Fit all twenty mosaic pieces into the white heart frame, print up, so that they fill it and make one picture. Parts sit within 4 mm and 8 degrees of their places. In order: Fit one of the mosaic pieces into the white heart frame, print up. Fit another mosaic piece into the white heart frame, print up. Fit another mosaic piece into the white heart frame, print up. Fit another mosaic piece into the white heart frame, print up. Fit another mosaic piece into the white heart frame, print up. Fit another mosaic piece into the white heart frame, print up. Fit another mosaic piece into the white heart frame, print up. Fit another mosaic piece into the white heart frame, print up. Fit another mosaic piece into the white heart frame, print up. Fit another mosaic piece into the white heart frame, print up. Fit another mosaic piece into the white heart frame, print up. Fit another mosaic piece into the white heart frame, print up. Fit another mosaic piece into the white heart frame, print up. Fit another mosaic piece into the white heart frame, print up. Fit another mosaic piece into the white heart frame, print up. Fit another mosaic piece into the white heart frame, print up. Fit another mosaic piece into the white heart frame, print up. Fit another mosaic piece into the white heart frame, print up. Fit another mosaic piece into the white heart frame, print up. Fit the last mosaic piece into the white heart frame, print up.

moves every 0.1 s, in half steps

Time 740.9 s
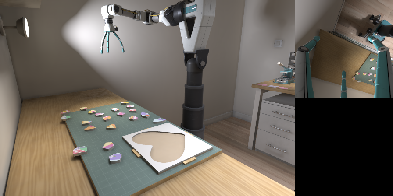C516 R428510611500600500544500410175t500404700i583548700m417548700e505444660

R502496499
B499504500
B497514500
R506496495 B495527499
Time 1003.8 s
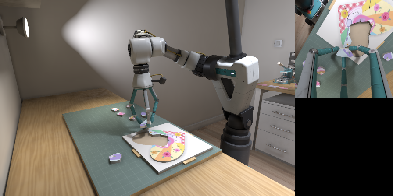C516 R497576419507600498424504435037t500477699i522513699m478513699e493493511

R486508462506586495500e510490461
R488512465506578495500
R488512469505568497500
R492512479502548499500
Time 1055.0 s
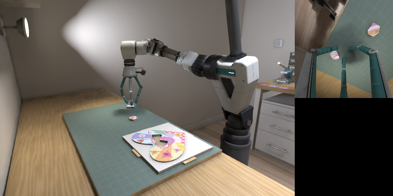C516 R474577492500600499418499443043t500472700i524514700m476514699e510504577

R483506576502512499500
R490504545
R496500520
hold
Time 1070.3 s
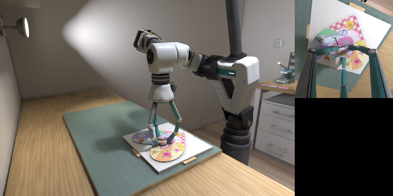C516 R510581393500600500537500407038t500474699i522513699m477513699e498495484

R502504499
R502502499500498500500
hold
hold
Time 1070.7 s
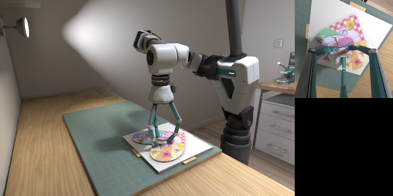C516 R510582393500600500537500407038t500474699i522512699m478513699e498496483

hold
Rt500504499i495497499m505497499
Rt500501500i499500500m501500500
Rt500499500i501500500m499500500
Rt500498500i501500500m499501500
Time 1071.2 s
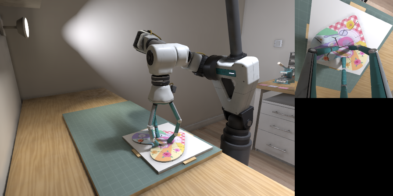C516 R510582393500600500538500407040t500473699i523513699m477514699e498496483

Rt500498500i502501500m498501500
Rt500498500
Ri502501500m498501500
Rt500499500i502501500
Rt500499500i501501500
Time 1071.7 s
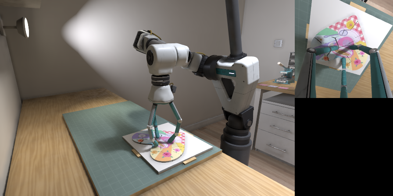C516 R510582393500600500538500407048t500470699i526515699m474515699e498496483

Ri501501500m499500500
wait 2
R502484501
R502468501
R503440503e509476505
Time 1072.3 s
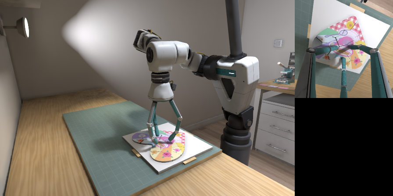C516 R510579393501600500538499407048t500470699i527515699m474515699e498495484

R506418506t500496500i503502500m497502500e514462510
R512396514t500491500i507505500m492505500e516454515
R516382522t500487500i512507500m488507500e518450524
R520380529t500485500i514508500m486508500e520448525
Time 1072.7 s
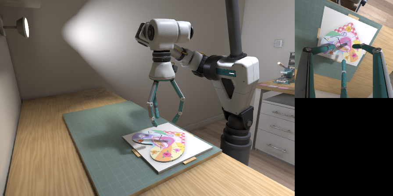C516 R511564395500600499538499407067t500460699i534520699m466520699e501487487

R524384532t500484500i515508500m485508500
R525400535t500483500i515508500m485509500
R523420534502500501500t500483500i514509500m485509500
R525446535t500484500i514509500m486509500
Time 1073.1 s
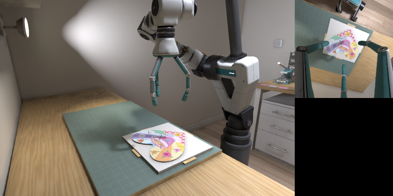C516 R514546401500600499538499407112t500437699i554531700m446531700e504479493

R525470535t500484500i514509500m486508500
R525488535t500484500i515508500m486508500e498490533
R523496534t500484500i515508500m486508500e499490531
R522498532t500484500i514508500m486508500
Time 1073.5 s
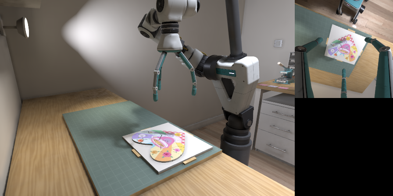C516 R518542407500600500538500407158t500414699i574543700m427543700e504476498

R519498527i509505500m490506500
R515498519t500495500
R512498510
R507498504
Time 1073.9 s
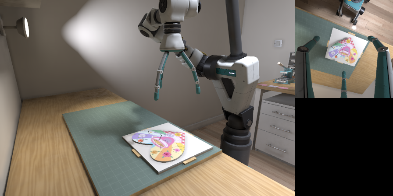C516 R521542411500600500538500407175t500403699i583548700m416549700e504475501

hold
hold
hold
hold
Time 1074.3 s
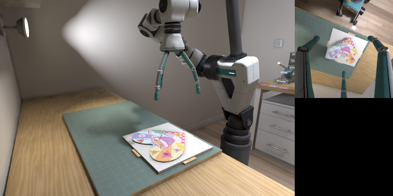C516 R521542412500600500538500407175t500403699i583548700m416549700e504475501

hold
hold
hold
hold
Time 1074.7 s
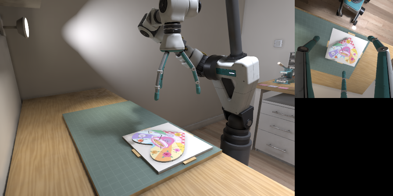C516 R521542412500600500538500407175t500403699i583548700m416549700e504475501

done
